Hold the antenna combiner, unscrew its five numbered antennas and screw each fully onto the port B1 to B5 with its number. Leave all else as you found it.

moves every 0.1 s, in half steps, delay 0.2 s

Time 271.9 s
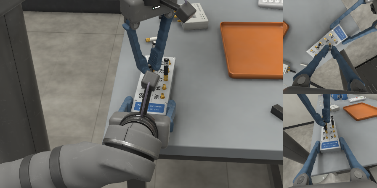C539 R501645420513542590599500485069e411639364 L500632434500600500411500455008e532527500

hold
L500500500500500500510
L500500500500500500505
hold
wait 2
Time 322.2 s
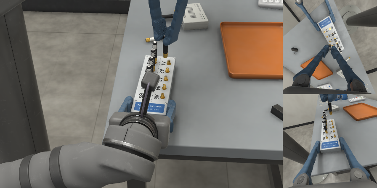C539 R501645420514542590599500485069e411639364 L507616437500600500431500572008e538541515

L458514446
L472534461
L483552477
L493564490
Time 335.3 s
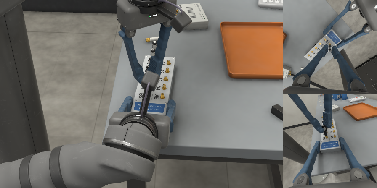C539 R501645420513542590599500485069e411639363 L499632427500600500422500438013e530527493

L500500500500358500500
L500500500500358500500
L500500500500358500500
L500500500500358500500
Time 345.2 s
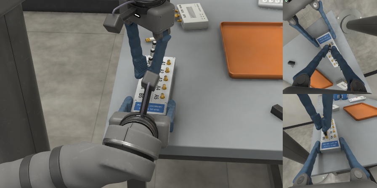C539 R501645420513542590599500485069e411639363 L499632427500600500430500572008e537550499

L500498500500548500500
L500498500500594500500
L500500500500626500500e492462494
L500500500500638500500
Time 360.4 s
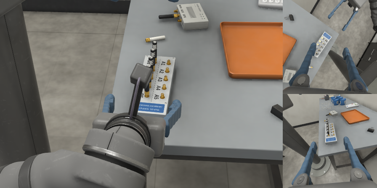C539 R497626398513542590599500485100e411628348 L498594436495592462406483470100e527519539

done
